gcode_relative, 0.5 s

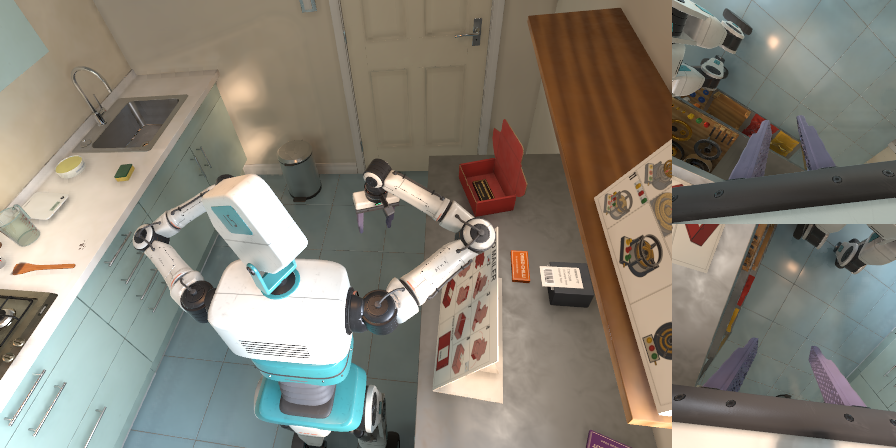R 408 -182 262, 13 14 -98, -35 93 8, 78. L 386 192 227, 10 -14 -98, 71 70 -3, 40. Base. Camera -469 -374 1279, 64 23 -73, 16 -97 -17

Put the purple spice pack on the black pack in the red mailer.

M100 (base) -149.8 -1.6 0.9
